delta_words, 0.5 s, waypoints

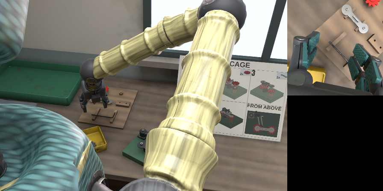R -207 799 957, -12 92 36, 95 0 32, 70. Camera 897, -1 62 78, 100 1 0

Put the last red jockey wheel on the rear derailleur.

R right 9 down 1 away 199 cw 5
